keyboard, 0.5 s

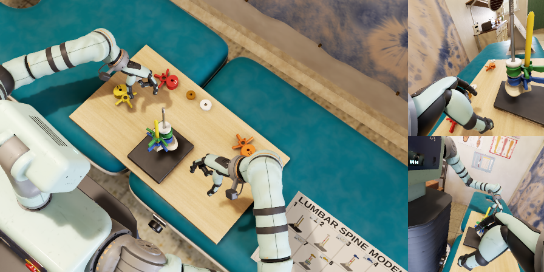R 53 1324 431, -38 88 -28, -59 0 80, 39, tips 13 4 105, 13 75 105, 5 36 63. L -111 1469 740, 9 90 -42, -98 1 -20, 37, tips 13 -5 105, 13 -72 105, 5 -37 62. Camera 2339, 4 92 38, 100 -4 0

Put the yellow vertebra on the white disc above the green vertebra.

L> a62 f61 w54 q27
